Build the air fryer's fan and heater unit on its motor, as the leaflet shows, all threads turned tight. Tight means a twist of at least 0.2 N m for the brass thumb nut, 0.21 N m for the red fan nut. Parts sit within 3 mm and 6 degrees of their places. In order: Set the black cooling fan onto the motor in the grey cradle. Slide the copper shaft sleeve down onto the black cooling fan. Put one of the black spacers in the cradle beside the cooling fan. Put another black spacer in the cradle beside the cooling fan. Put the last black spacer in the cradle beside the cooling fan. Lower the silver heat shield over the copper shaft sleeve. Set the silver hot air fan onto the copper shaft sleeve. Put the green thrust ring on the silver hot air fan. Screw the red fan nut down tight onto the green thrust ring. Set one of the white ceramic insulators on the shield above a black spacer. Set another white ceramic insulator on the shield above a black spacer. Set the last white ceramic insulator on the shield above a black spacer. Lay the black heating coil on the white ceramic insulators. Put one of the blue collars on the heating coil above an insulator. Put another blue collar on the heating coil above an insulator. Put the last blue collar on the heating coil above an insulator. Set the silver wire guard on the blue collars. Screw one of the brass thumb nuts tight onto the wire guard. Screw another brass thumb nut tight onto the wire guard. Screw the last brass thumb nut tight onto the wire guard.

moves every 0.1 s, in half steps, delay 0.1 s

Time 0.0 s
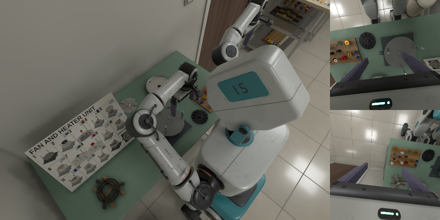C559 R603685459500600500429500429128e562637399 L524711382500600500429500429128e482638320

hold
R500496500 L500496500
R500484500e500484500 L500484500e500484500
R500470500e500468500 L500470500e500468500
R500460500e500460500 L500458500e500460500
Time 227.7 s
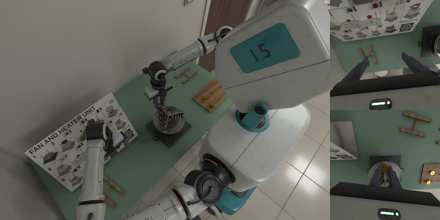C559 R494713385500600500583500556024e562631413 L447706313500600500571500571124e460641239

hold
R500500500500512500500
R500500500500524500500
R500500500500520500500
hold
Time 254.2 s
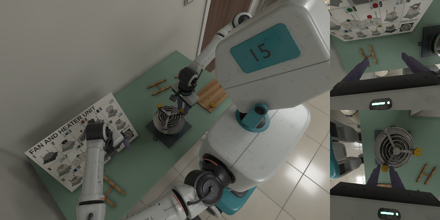C559 R524713377500600500430500572034e579623423 L447706313500600500571500571124e460641239

R500500500500392500500
R500500500500392500500
R500502500500390498500e499516506
R500500500500390498500
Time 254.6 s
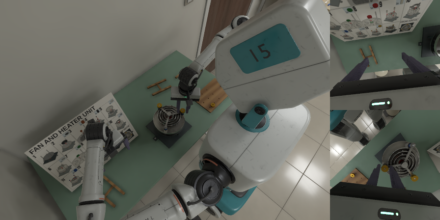C559 R524712377499600500400499496034e579627425 L447706313500600500571500571124e460641239

R500500500500390500500
R500500500500390500500e500512504
R500500500500390500500
R500500498500390500500
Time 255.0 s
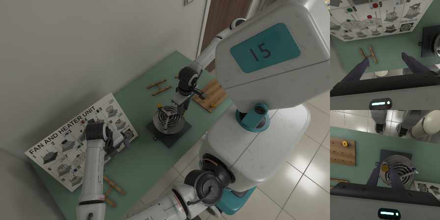C559 R524713377500600500446500416034e579631426 L447706313500600500571500571124e460641239

R500500500500390500500
R500500502500398500466e500508502
R500500500500438500500
R500500500500480500500
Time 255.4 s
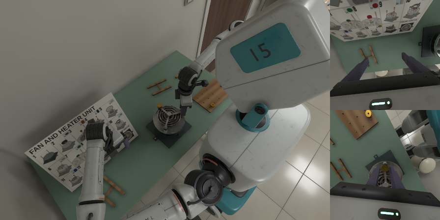C559 R524712377500600500520500402034e579633427 L447706313500600500571500571124e460641239

hold
hold
hold
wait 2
R500500500500546500500
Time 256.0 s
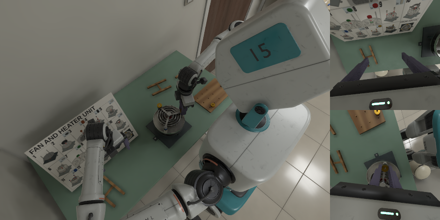C559 R524712377500600500523500403024e579633427 L447706313500600500571500571124e460641239

R500502500500594500500
R500502500500608500500e500486496
R500500500500608500500
R500502498500610500500
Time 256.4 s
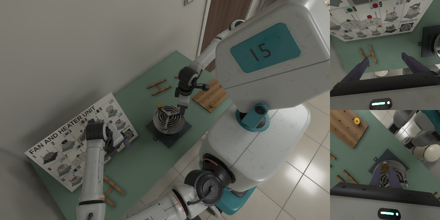C559 R524713377500600500468500405024e579632426 L447706313500600500571500571124e460641239

R500502498500610500500e499482494
R500502498500610500500
R500502498500610500500
R500502498500610500500
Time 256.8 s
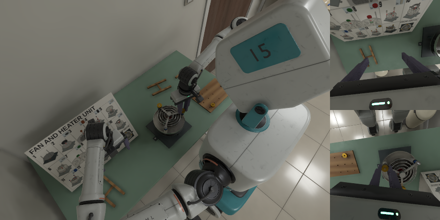C559 R524713377500600500408500461024e579628425 L447706313500600500571500571124e460641239

R500502498500608500500e497480492
R500502498500608500500
R500502498500610500500
R498502498500610500500
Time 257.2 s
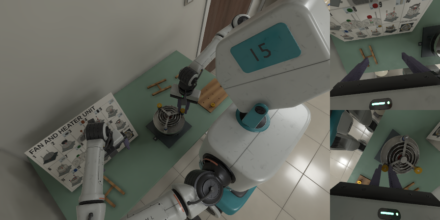C559 R524713377500600500415500552024e579624424 L447706313500600500571500571124e460641239

R498502498500610500500e497476488
R498502498500610500500
R498502498500610500500
R498502498500610500500
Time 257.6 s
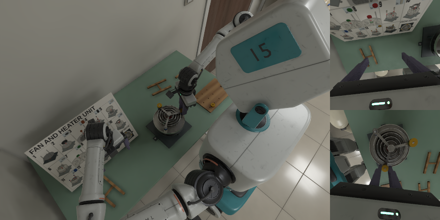C559 R524713377500600500472500596024e578620422 L447706313500600500571500571124e460641239

R498502498500608500500e498474484
R498502500500608500500
R498502500500610500500
R498502500500610500500
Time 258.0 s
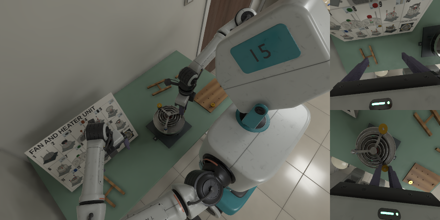C559 R524713377500600500553500585024e578615419 L447706313500600500571500571124e460641239

R498502500500610500500
R498502500500610500500e495466474
R498502500500610500500
R498502500500610500500
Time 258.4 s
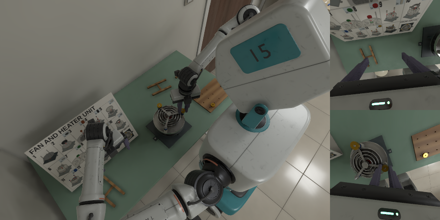C559 R524713377500600500599500516024e578609414 L447706313500600500571500571124e460641239

R500502500500602500510
R500502500500562500500
R500500500500520500500
R500500502
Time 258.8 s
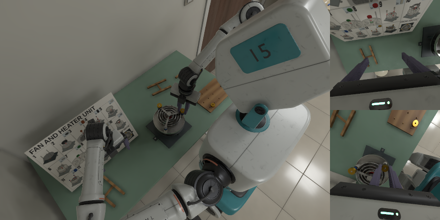C559 R524713377500600500586500449034e577603409 L447706313500600500571500571124e460641239

R500500500500492500500
R500500500500452500500
R500500500500410500500
R500500500500392500500
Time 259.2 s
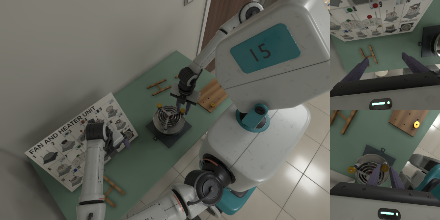C559 R524713377500600500596500472034e577606412 L447706313500600500571500571124e460641239

R500500500500390500500
R500500500500390500500
R500500500500388500500
R500500500500388500500e501522514
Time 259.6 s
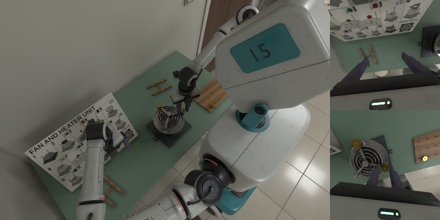C559 R524713377500600500590500544034e578612417 L447706313500600500571500571124e460641239

R500500500500390500500
R500500500500390500500
R498502500500388502500
R500502500500388500500
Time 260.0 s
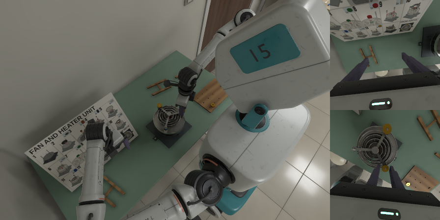C559 R524713377500600500515500599034e578619421 L447706313500600500571500571124e460641239

R500500500500390500500e501518510
R500498500500390500500
R502500500500388500500
R500502500500388500500
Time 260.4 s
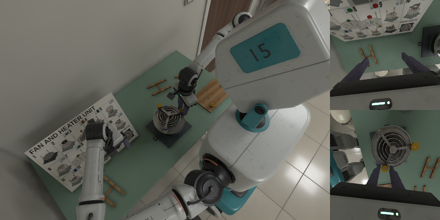C559 R524713377500600500443500583034e578622423 L447706313500600500571500571124e460641239

R500500500500390498500e499516506
R500500500500390500500
R500500500500388500500
R500500500500388500500e500514504
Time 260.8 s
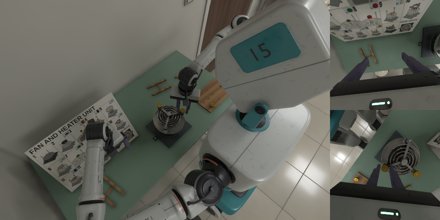C559 R524713377500600500401500511034e579627425 L447706313500600500571500571124e460641239

R500500500500390500500
R500500498500390500500
R500500500500396500466
R500500500500436500500
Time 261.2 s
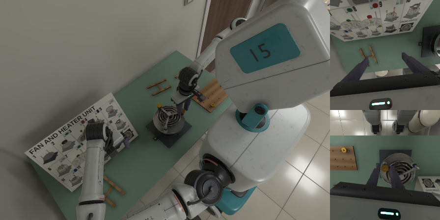C559 R524713377500600500426500432034e579630426 L447706313500600500571500571124e460641239

R500500500500478500500
hold
hold
hold
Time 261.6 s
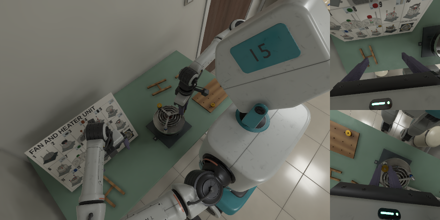C559 R524713377500600500449500414024e579632426 L447706313500600500571500571124e460641239

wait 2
R500502500500544500500e497488494
R498502500500588500500
R498502500500600500500
R500502500500596500500
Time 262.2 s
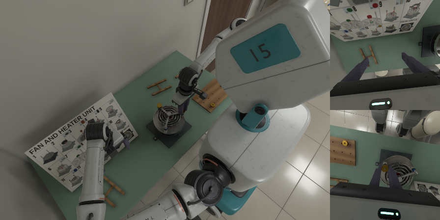C559 R524713377500600500424500435024e579630426 L447706313500600500571500571124e460641239

R500502500500572500500e497486494
R500502500500546500500
R500502500500536500500
R500502500500534500500
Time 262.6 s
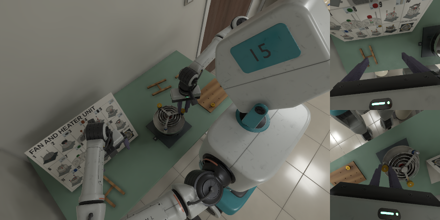C559 R524713377500600500401500486024e579627425 L447706313500600500571500571124e460641239

R500502500500532500500
R500502500500536500500
R500502500500562500500
R500502500500588500500e497484492
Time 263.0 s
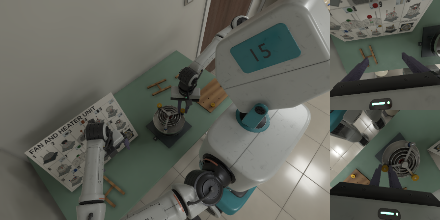C559 R524713377500600500401500513024e579627425 L447706313500600500571500571124e460641239

R500502500500598500500
R500502500500600500500
R500502500500602500500e499480490
R500502500500602500500
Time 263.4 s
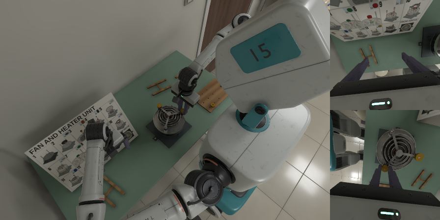C559 R524713377500600500442500581024e578622423 L447706313500600500571500571124e460641239

R500502500500600500500
R500502500500598500500
R500502500500582500500
R500502500500562500500e499480490
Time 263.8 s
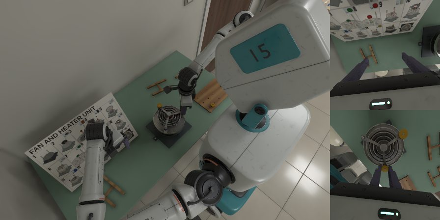C559 R524713377500600500504500600024e578619421 L447706313500600500571500571124e460641239

R500502500500544500500
R500500500500486500500
hold
hold
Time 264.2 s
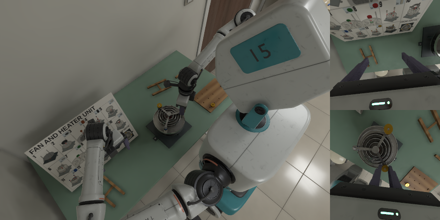C559 R524713377500600500524500597024e578617420 L447706313500600500571500571124e460641239

hold
hold
R500500500500512500500
R500500500500524500500
R500500500500520500500
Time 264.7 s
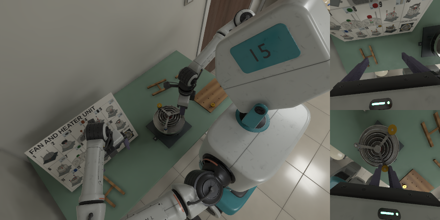C559 R524713377500600500528500596024e578617420 L447706313500600500571500571124e460641239

hold
hold
R500500500500516500500
R500500500500528500500
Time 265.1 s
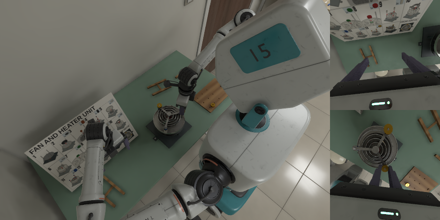C559 R524713377500600500534500594024e578617420 L447706313500600500571500571124e460641239

R500500500500520500500
hold
R500500500500504500500
hold
R500500500500504500510
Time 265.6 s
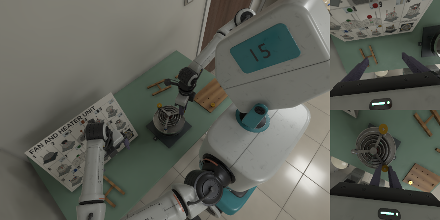C559 R524713377500600500544500590024e578616420 L447706313500600500571500571124e460641239

R500500500500504500508
hold
hold
R500498500
R500486500
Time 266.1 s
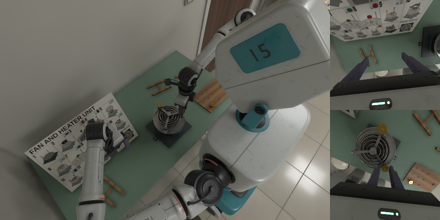C559 R524713377500600500545500589032e578616420 L447706313500600500571500571124e460641239

R502474502500498500503
R517468510500486500500
R532472519500474500500
R543486526500468500500
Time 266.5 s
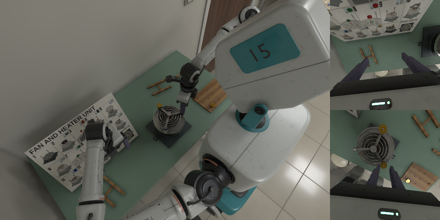C559 R528707379500600500535500593035e584614422 L447706313500600500571500571124e460641239

R547502529500464500500
R552520531500458500500
R556534532500452498500
R564546537500440498500
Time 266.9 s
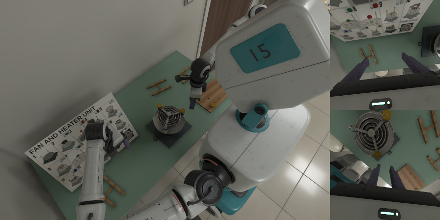C559 R537709385499600500509500600035e593617427 L447706313500600500571500571124e460641239

R577556544502430500500
R584560549500424500500e591544524
R586562551500422500500e598544516
R584560547500424500500e602554509
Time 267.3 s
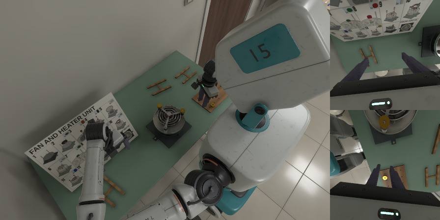C559 R555722395500600500456500590035e611626433 L447706313500600500571500571124e460641239

R577556544502428500500e601566501
R564548535502436498500e584566495
R547538527502450498500e561544491
R530528519502472500500e541524492
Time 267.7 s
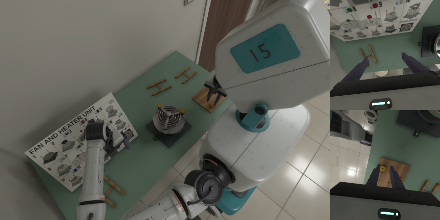C559 R570733404500600500417500556035e633640434 L447706313500600500571500571124e460641239

R517520510500490500500e523520493
R509512505e512514497
R502508504e506512499
hold
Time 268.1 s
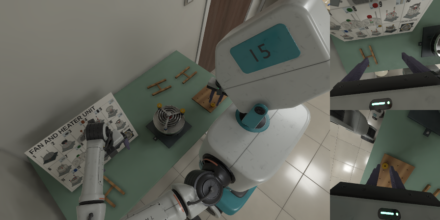C559 R574738406500600500413500549035e640645433 L447706313500600500571500571124e460641239

hold
hold
R500514500500492500500
R500530500500484500500
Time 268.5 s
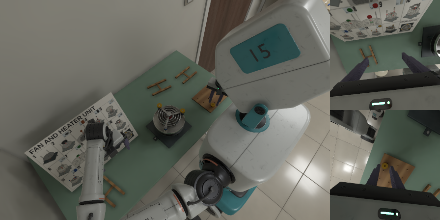C559 R574738406499600500413500548035e640645433 L447706313500600500571500571124e460641239

R500532500500488500500
R500526500
R500518500
R500510500
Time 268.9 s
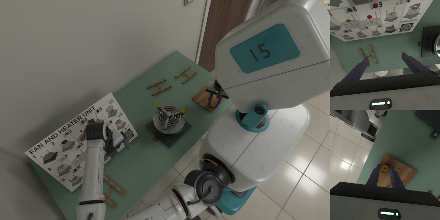C559 R574744406500600500409500542035e638648433 L447706313500600500571500571124e460641239

hold
hold
R500500500500500500465
hold
hold
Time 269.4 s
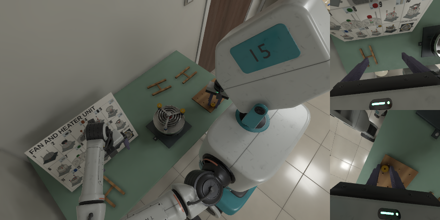C559 R574745406500600500409500542035e638648434 L447706313500600500571500571124e460641239

hold
hold
hold
R500486500
R498472500
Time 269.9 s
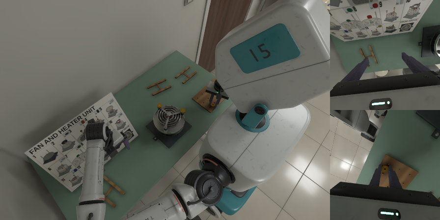C559 R574745406500600500409500542024e638648434 L447706313500600500571500571124e460641239

R491468495500496500500
R481468490500488500500
R462460482500466498500
R443450472500444500500
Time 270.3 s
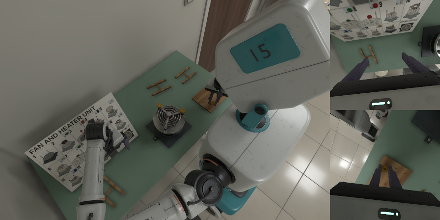C559 R571738405500600500406500535024e637646434 L447706313500600500571500571124e460641239

R428440465500432500500e409456512
R419434458500428500500e398448505
R417430455500426500500
R421430454500424500500
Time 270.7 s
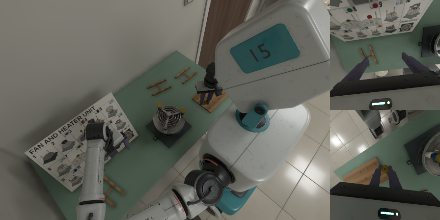C559 R554724396500600500401500483024e617637436 L447706313500600500571500571124e460641239

R423430454498424500500
R427436454498426500500
R442452462500442502500
R452468469500460502500e450482481
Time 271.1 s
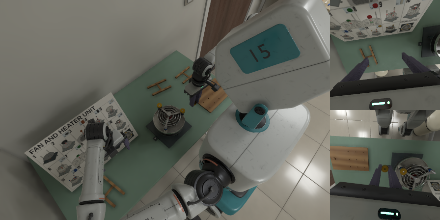C559 R538709386501600500426501433024e597629432 L447706313500600500571500571124e460641239

R452480467498462500500e448488479
R445490460498456500500e439496476
R432498445500440500500
R419500434500424502500
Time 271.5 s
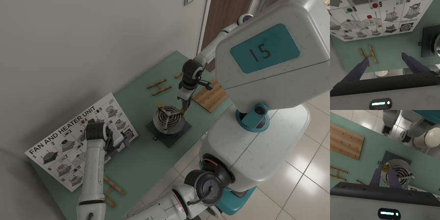C559 R526705378501600500453500412024e584627427 L447706313500600500571500571124e460641239

R415500425500418502500
R419500424500418502500
R433504435500424502500
R448508449498438502500
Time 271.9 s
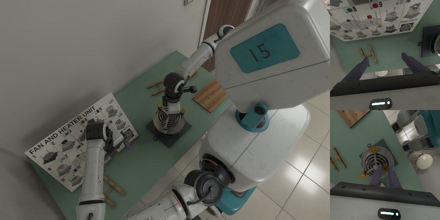C559 R508705361501600500513500401024e563630415 L447706313500600500571500571124e460641239

R469512469498466502500
R482514484
R493512495
R498506498
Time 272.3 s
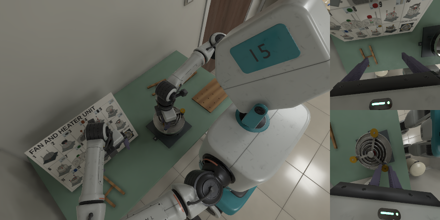C559 R502708355500600500534499406024e555634407 L447706313500600500571500571124e460641239

Re500494498
hold
R500500502
hold
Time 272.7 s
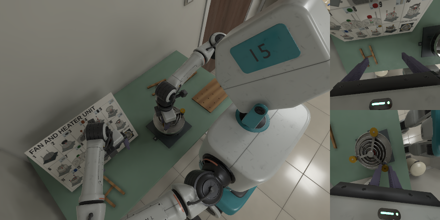C559 R502708355500600500534500406024e555633407 L447706313500600500571500571124e460641239

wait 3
R500502498
R500506498
R500510500
R500512500500498500500
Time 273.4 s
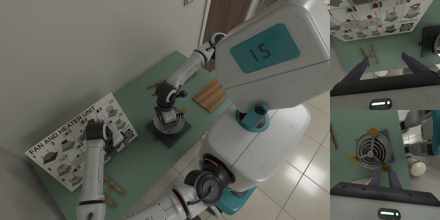C559 R502709355500600500534500406024e555634407 L447706313500600500571500571124e460641239

R500512500
R500510500
R500510498
R500510498
